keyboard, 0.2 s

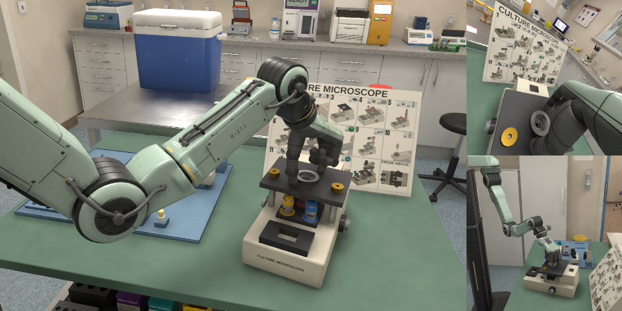R 176 395 707, -1 100 2, 81 0 58, 45, tips 19 13 149, 19 100 150, 8 53 84, -14 50 75. Camera 561, 1 45 89, 100 -3 0

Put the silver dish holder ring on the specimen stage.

> a5 r17 w3 middle 0 0 2 ring 0 -1 2
